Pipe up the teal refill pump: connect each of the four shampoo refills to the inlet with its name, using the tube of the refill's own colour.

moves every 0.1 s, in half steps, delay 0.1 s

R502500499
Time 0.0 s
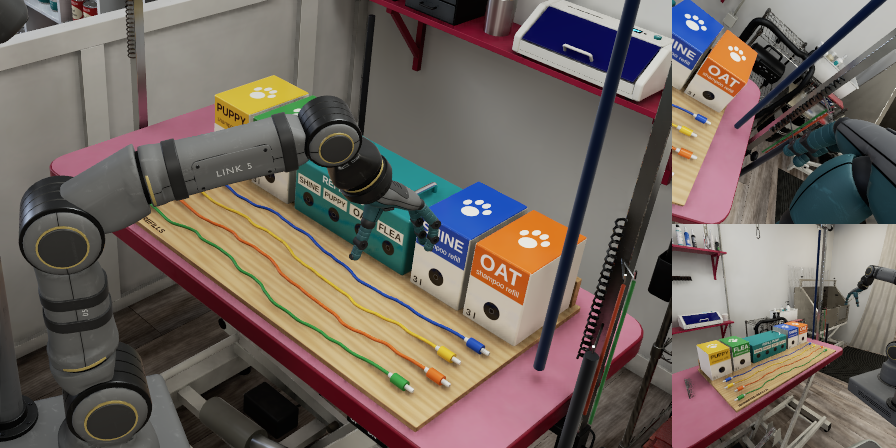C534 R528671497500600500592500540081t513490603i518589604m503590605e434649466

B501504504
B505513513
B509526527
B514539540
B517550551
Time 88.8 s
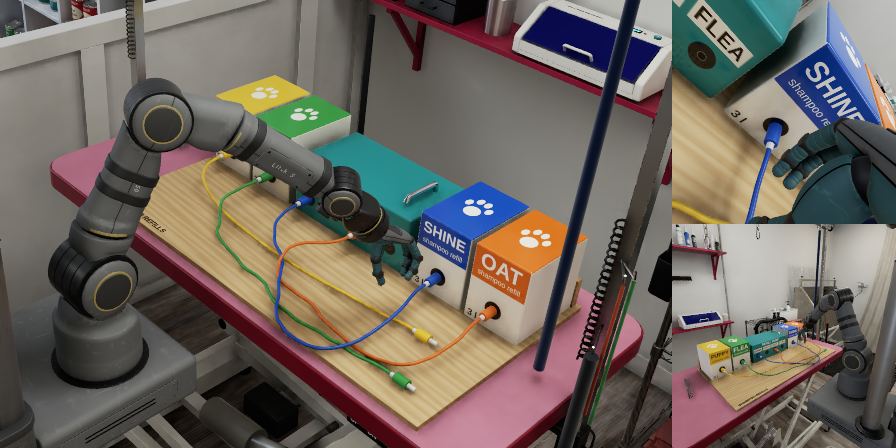C534 R541738571512598486585497552035t513515604i517563605m503563605e447655546

R552522447480468479500
R541532457481470480500
R528536470486476485500
R516530483489482487500
R507518492
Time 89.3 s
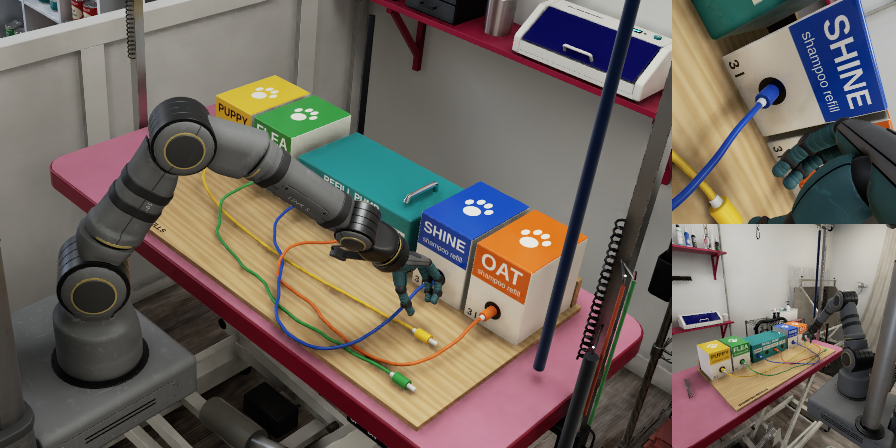C534 R552743561529593478571495571035t513515604i517563605m503563605e457657537

R504508498496496497500
hold
hold
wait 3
R498500501
hold
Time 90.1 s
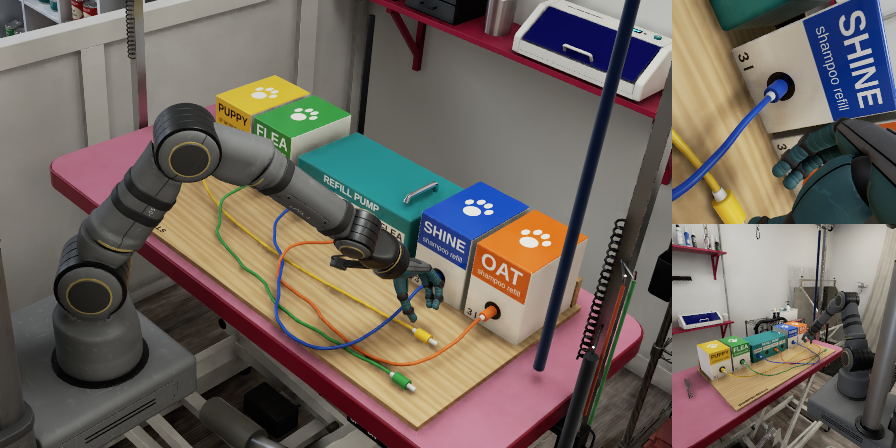C534 R552745560532592477568495573035t513515604i517563605m503563605e459658534

hold
hold
R501518497t500502500i500497500m500498500
R503536496t500503500i500498500m500499500
R505550493t501509499i500495499m500497500
R508552494t500504500i500496500m500496500
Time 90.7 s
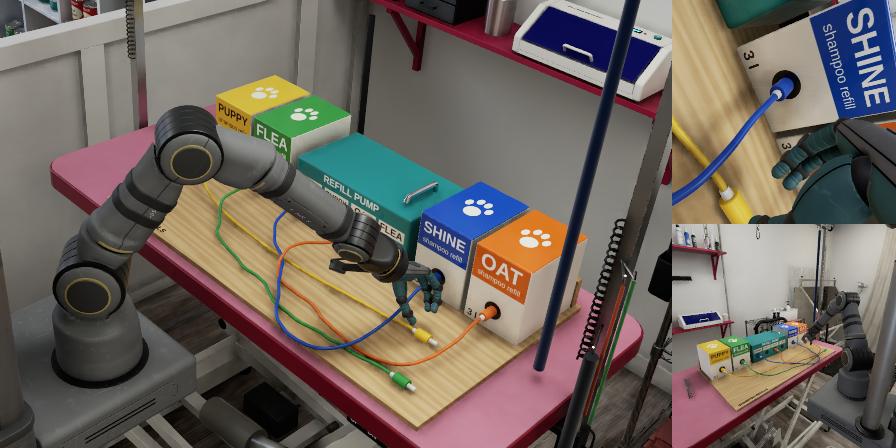C534 R552748560532592476568495573032t513517604i517561605m503561605e460659533

R508546494t500503500i500496500m500495500
R506536495t500502500i500497500m500495500
R504520498t500503500i500496500m500495500
R502508499i500496500m500495500
Rt500503500i501496500m500495500
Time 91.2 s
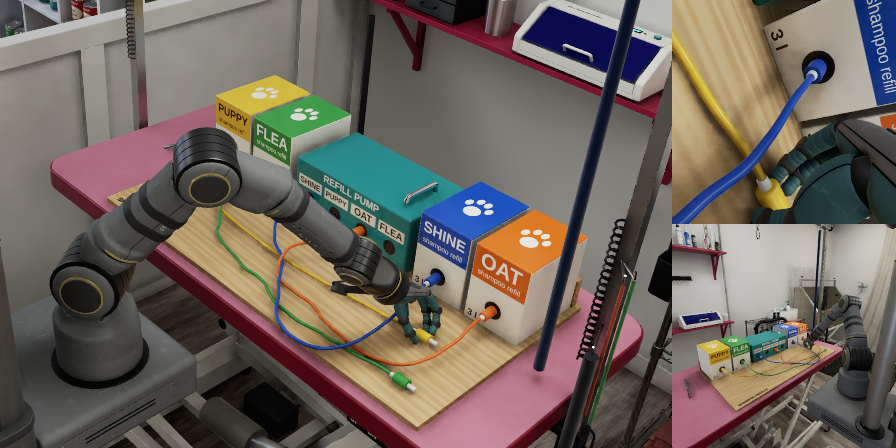C534 R553757559532592476569495573021t513522604i517555605m503555605e466664527

Rt500504500i501495500m500495500
R502504499t500504500m500495500
Rt500499500i500494500m500501500
R499502498501498502500i500493500
R499500498i500492499
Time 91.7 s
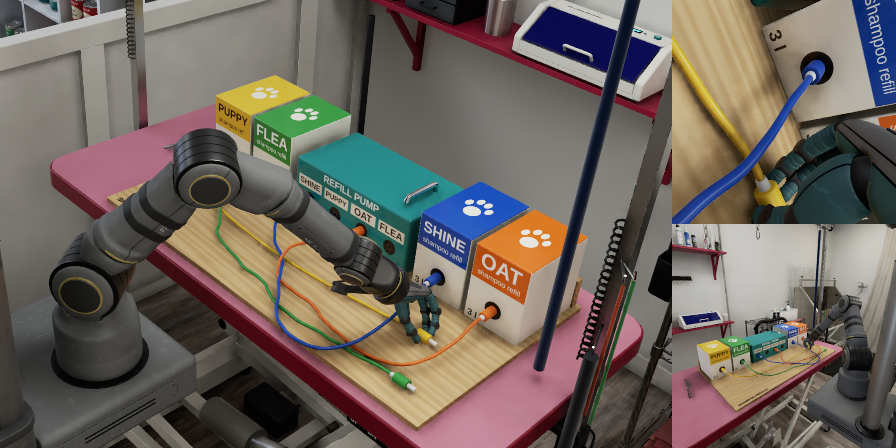C534 R554756559532592477568494573016t513523605i518553606m503551606e467664527

R499486498499496503500i500490499
R496472502496494502500t500505499i500494498m500498499
R488460513493482504500t501513497i499492496m500496498
R475460526490472507500t501514497e469476536
R460466540487462509500t502510498i499494498m500498500
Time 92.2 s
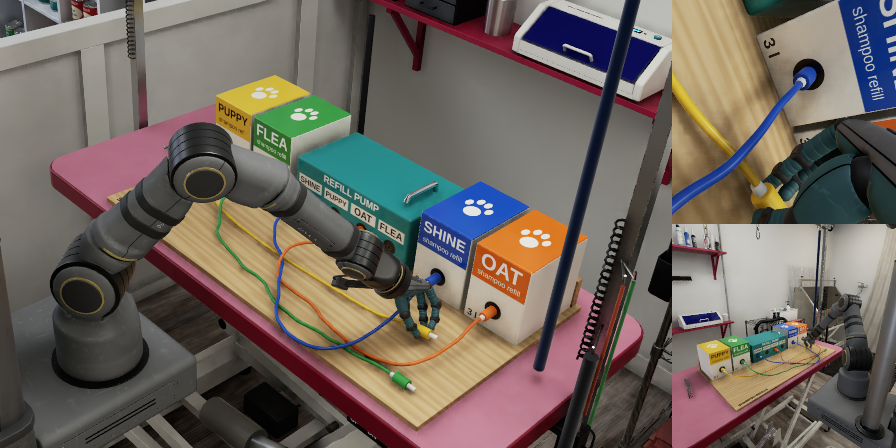C534 R553753559532592477565496576014t512523604i518548606m503550605e464662529

R448472553485460510500t502511497i500492497
R442480558485458510500t502513496i500490496m501497499
R441482561486458512500t502514496i499489496m501496498
R441482561486458512500t502515496i499487496m500495498
R441482561484458513500t502517495i499486495
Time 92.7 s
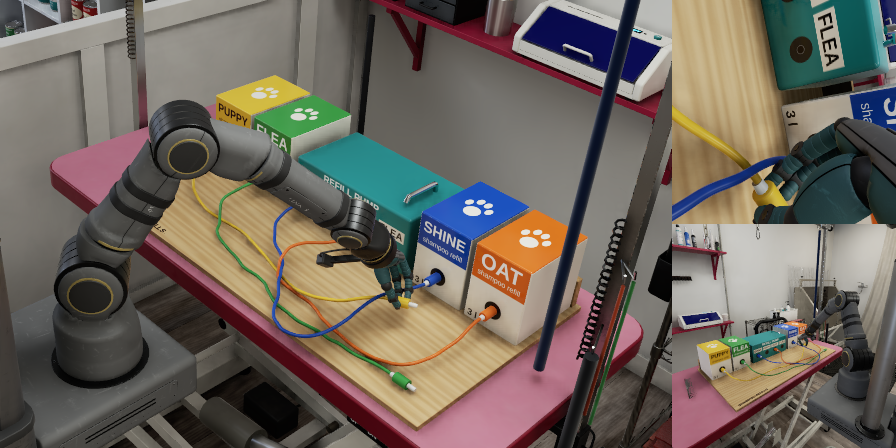C534 R542747570533592477539509592013t512524604i518549606m504550605e457657535

R441484561484458513500t502515495i499488495
R442486563485458510500t502515496i498489496
R443488564487458509500
R444490566488458508500
R443492569491458504500t504516495i499489495
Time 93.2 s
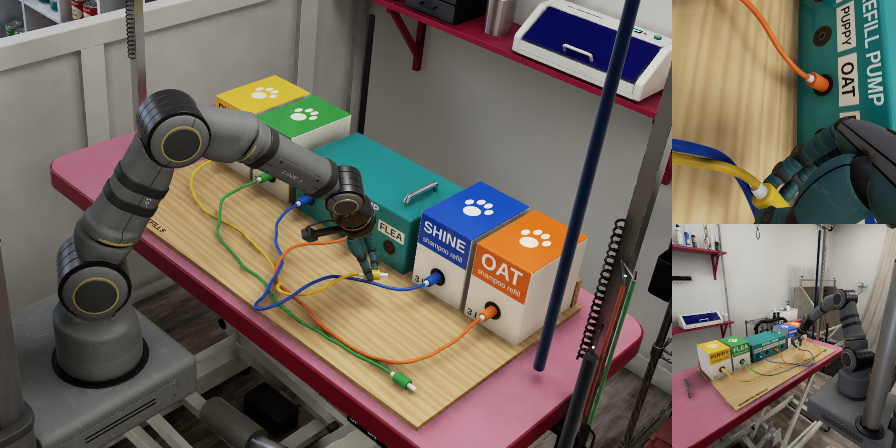C534 R529743584534591477506523597013t510523604i518547606m503550605e453656539

R441494574496458500500t504518495i499488495m501494498
R440496577500456496500t504520494i499487495
R441498579500456496500t505521493i499486494
R443502578500456496500m500493497
R444504580500456496500
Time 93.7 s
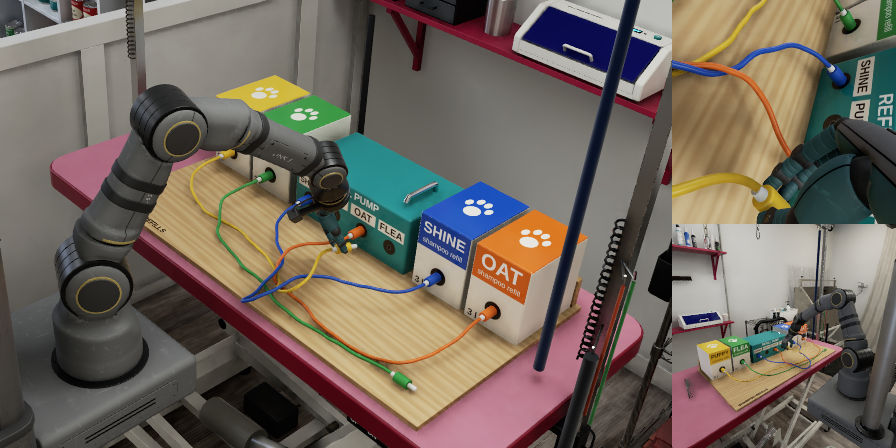C534 R516742601540590485473527593012t509523604i518546606m504550605e451656542

R445506579500454496500
R450508579500454496500
R467514572500456496500
R487522564500460496500
R505524547501468497500
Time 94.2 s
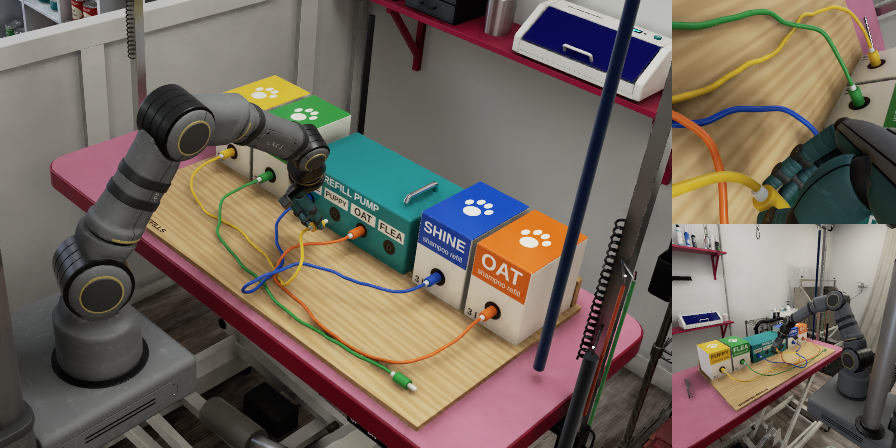C534 R504744619546589500444529578012t509523604i518546606m503550605e454658547

R513522531501478497500
R513512513
R507506505502496499500
Rt507521493
Rt507518494i499489495m500494497
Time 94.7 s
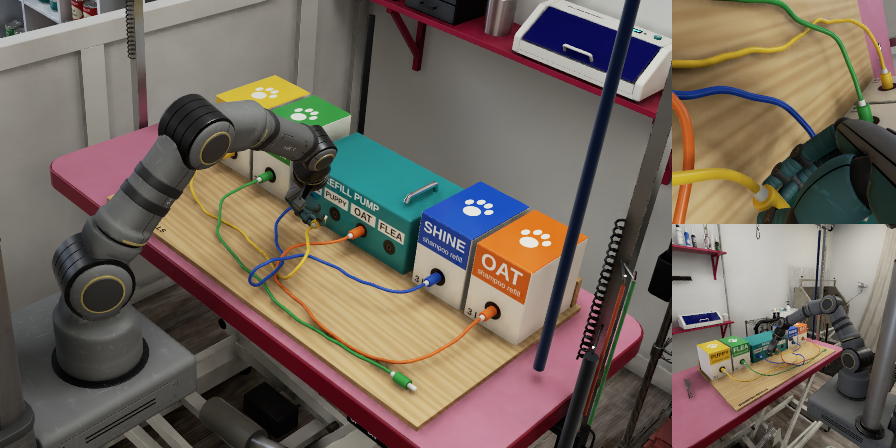C534 R506748626547588508433530568012t509523604i518546606m503550605e460663551

R500500500500500500500t506515496i499490496m500495498
hold
hold
R504498503500506500500
R505498506502512499500
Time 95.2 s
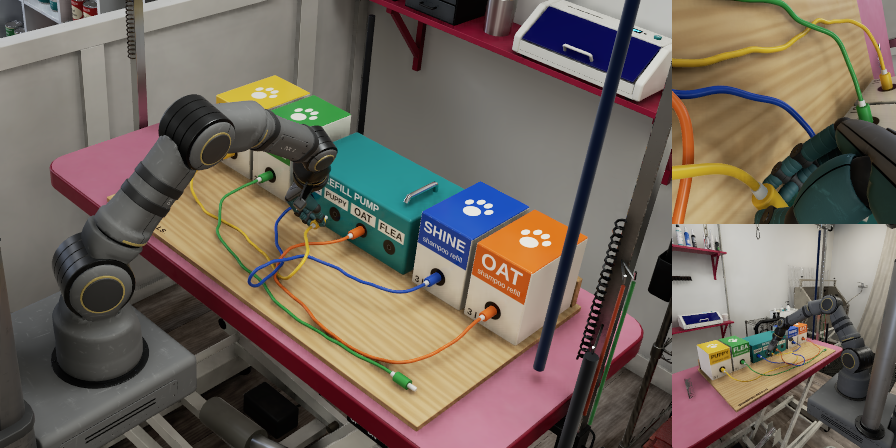C534 R506748626547588509432530567013t511523604i518547606m503549605e460663551

R509500513503520496500
R511502517504524496500t504517495
R511502517504524496500
R510500515503518496500t504519495i498488495m501495498
R511500513502512499500t505520493i498487494m501494497
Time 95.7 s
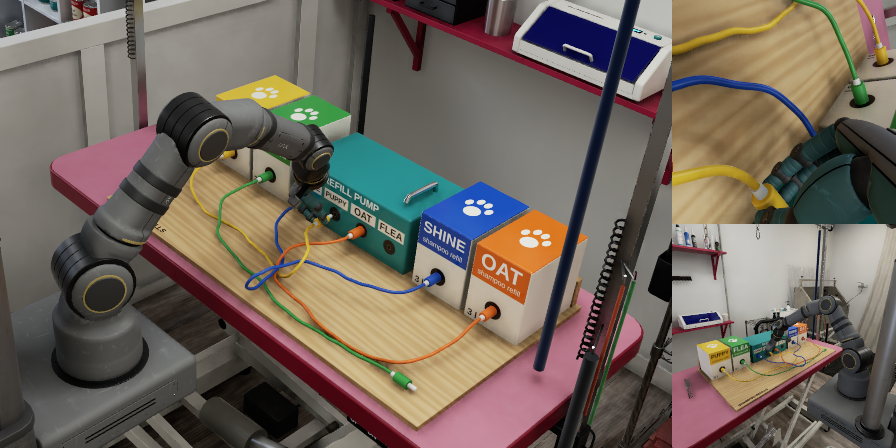C534 R507748629550587504443530577013t511523604i518547606m503549605e459663553

R513498513t505518495i499488495m500494498
R516500514500502500500t505520494i500486495
R515500513t505521493i500486494m500494497
R512498510
Rt503521493
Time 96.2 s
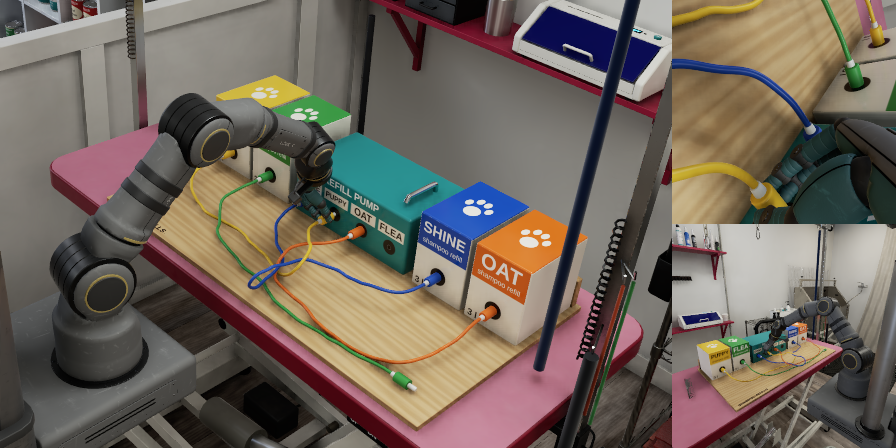C534 R510748631550586501447530580012t512523605i518546606m503549605e459665556

hold
hold
R506500504t502516496i499490496m500496499
R509500504t501506499i500496499m500499500
Rt500499500i500501500m500501500
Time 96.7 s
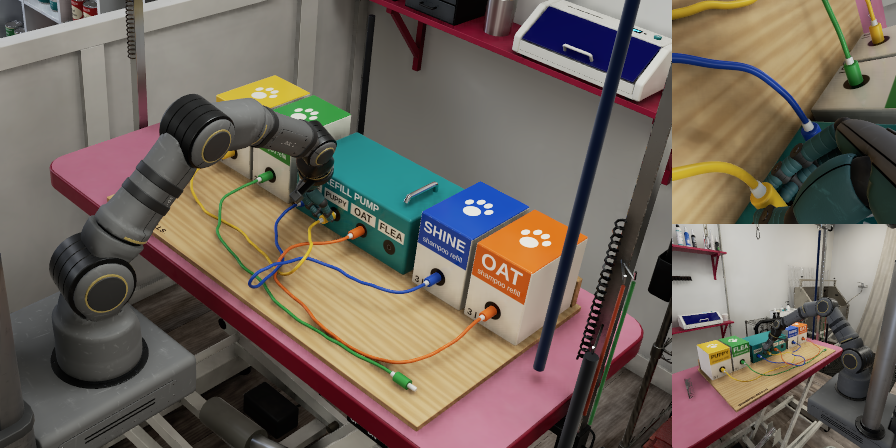C534 R510748632550586501447530580013t512523605i519546606m503549605e459666556

R505500502500498500500t500499500m500502500
R491502487498488501500t499499500i499502500m500502500
R478502469497480504500t499499500i500503500m500503500
R468502458497472504500t500496499i500507500m500505500
R470502457496472504500t501497499i500509499m500505500
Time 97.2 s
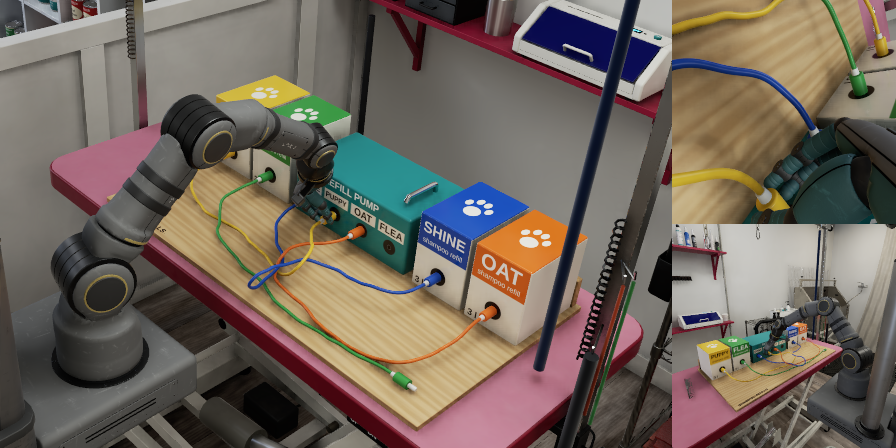C534 R509748629549587504441530575019t512520605i518550606m503552605e460665555

R479502472497480504500t501500499
Rt501506500i499494500m500498501
R500500500i499496500m500496500
R504500503t500505500i500495500m500495500
Rt500505500i500494500m500495500
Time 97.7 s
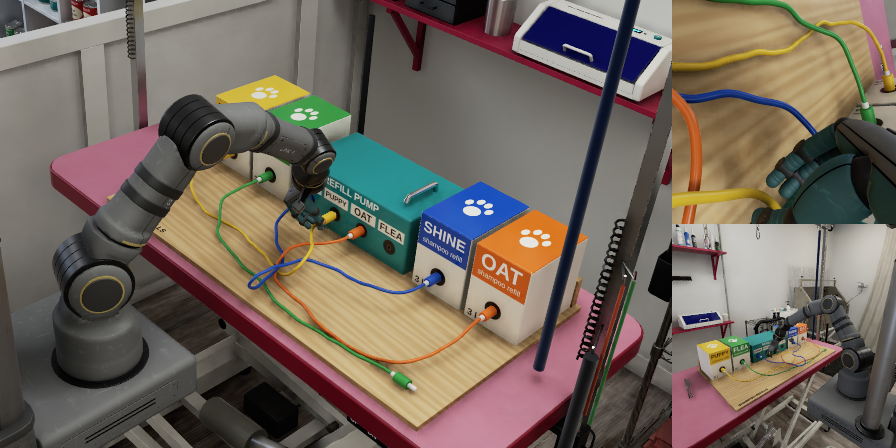C534 R505749625547588508433530568018t513522604i517552605m503553605e460663550

R505498502t500504500i500495500m500495500
R507498505t500504500i500494500m500495500
R512500510t500504500i500494499m500495500
R513500513t500504500i500494499m500495500
R517500516t499505500i500494499m500499500
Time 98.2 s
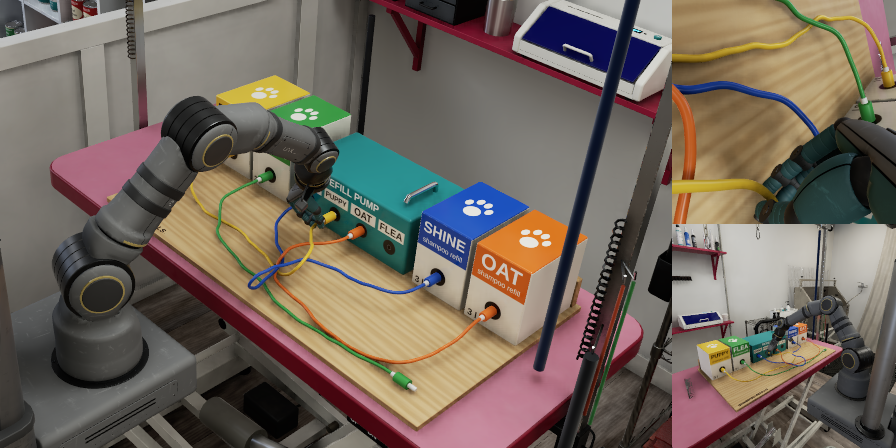C534 R506749626547588508432530568005t513528605i518543605m503546605e461664551

R523498520t499506500
R526498521t499503499i500499500m500498499
R522500518t500509497i499495498m500495499
Rt500514495i499491496m500494498
Rt500517494i499490496m499493498
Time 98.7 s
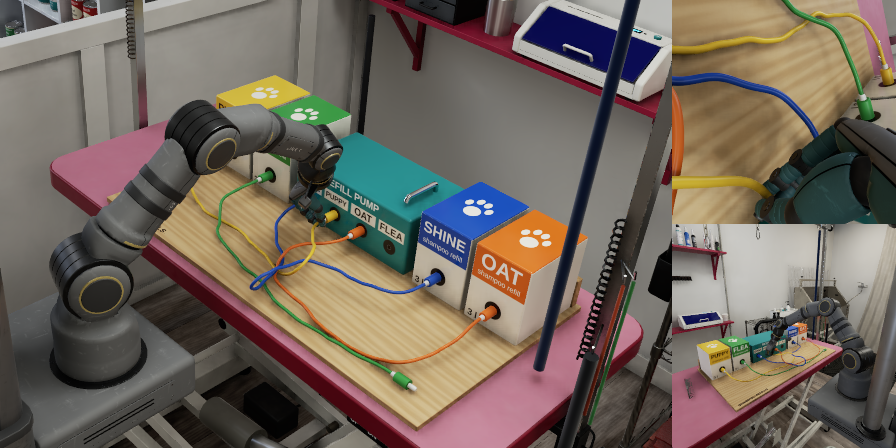C534 R507749628546589508432530567002t514529605i518541605m504545605e462666553

hold
hold
R519498506t500516494
R515498504t500510497i498498499m500501500
R511498499t499497499i499512501m500511501
R508498498t499488500i500517501m500516501
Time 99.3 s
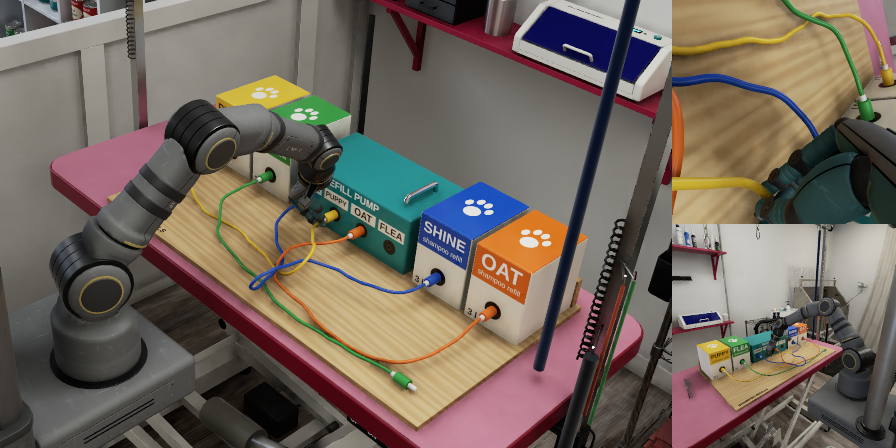C534 R507749628546588508432530567002t514529605i519541605m504545605e462666553

R501490497t499486500i499521500m499514500
R492480497i499514499m499517501
R489468483501506497500t500496500m499507500
R492460466503514496500i500502500m500502500
R506464441504526494500
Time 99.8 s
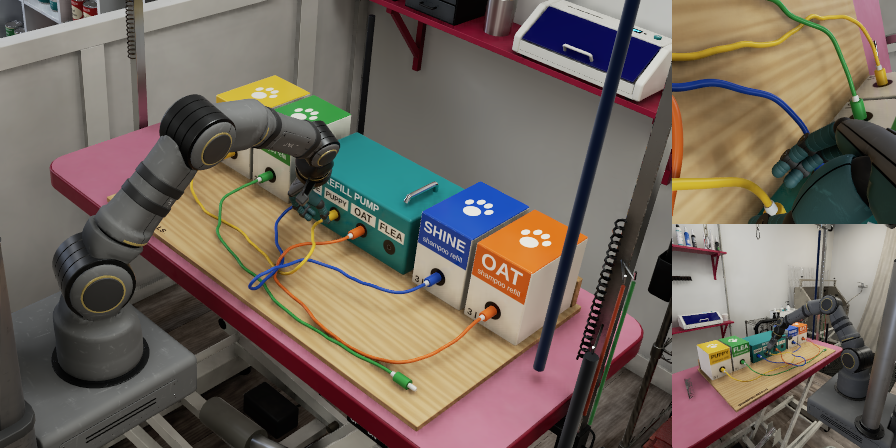C534 R507745626548587508434530569035t513516605i518563605m503564605e460664551

R520474423504534491500
R531482411506540490500
R535486409506542490500
R535486409506544490500
R535488409505544488500
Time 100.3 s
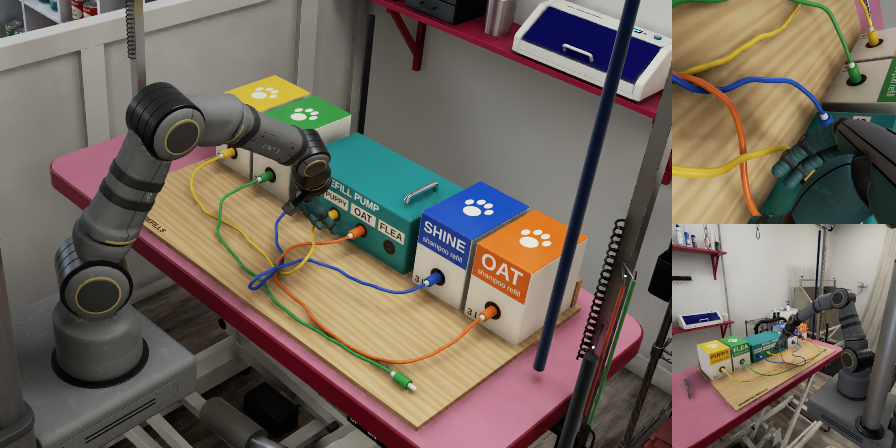C534 R512739608554584497458530585035t513516605i518563605m503563605e450655542

R535488409505544488500
R535490409506542490500
R535492409506542490500
R535494409506542490500
R536494406508542494500
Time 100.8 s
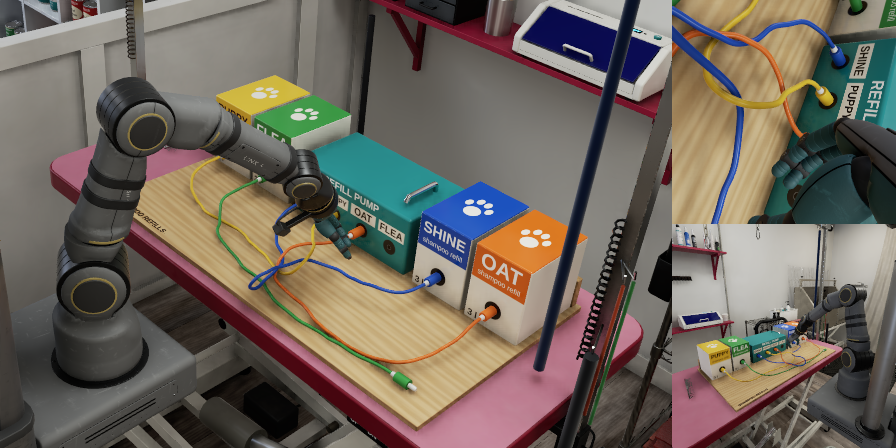C534 R520737587558580483491527596035t513516605i518563605m503563605e441651536

R538496405513542498500
R539496404517540503500
R538500403520540504500
R538500403520538504500
R538502403520540504500
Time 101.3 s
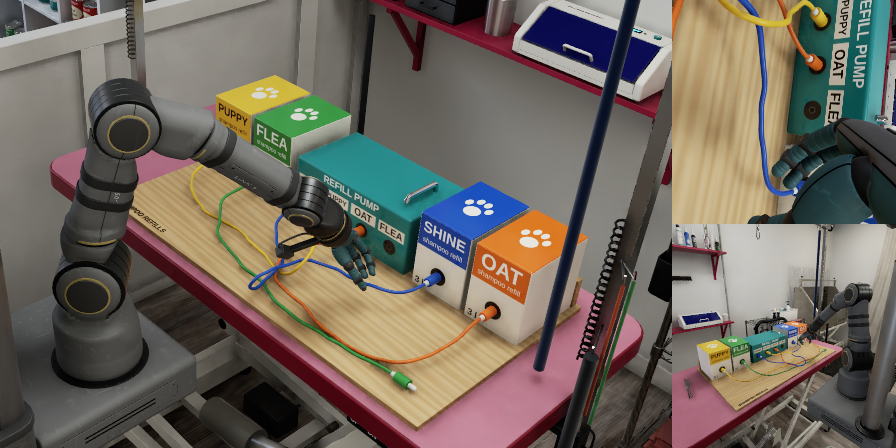C534 R528736566551582475522516596035t513516605i518563605m503563605e438650532

R539504404520540504500
R538506403520540504500
R539506404520538504500
R538508405520538504500
R535518418520538504500
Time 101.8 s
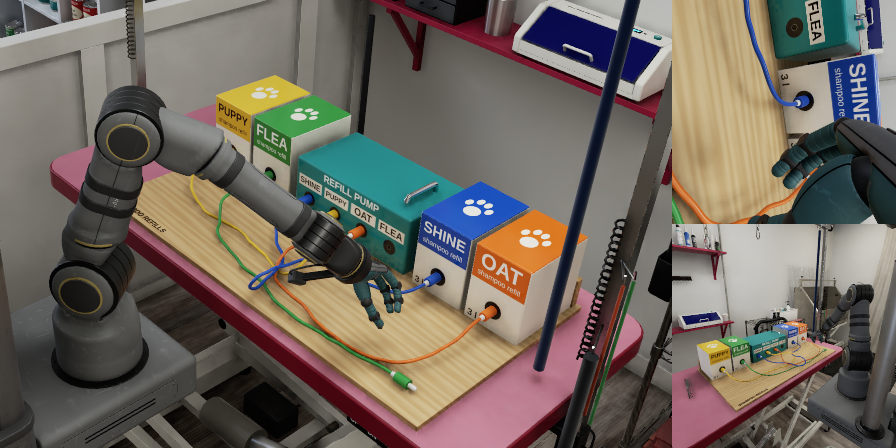C534 R536738544540588474550503587035t513516605i518563605m503563605e441651529

R531530433518536504500
R523536457513528504500
R518534478510520502500
R509522491
hold
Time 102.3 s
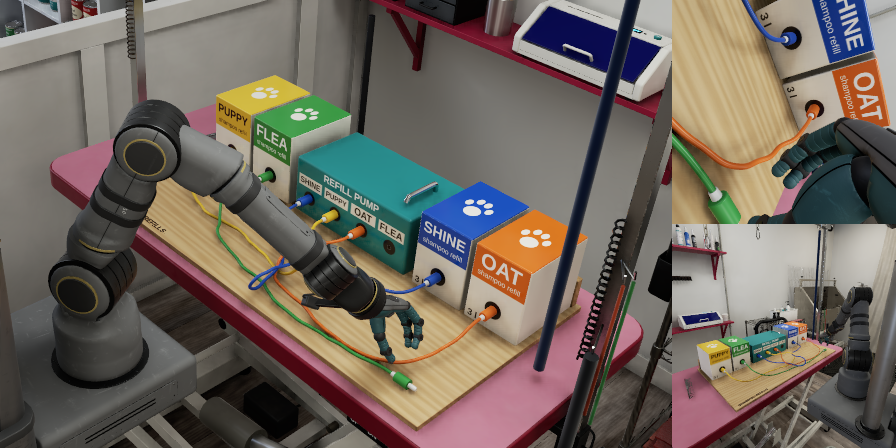C534 R542744532532592476568495573035t513516605i518563605m503563605e449653525

R500500500500502500500
hold
hold
hold
R502518499t500503500i500497500m500498500
R503538496t500504499i500498499m500499500
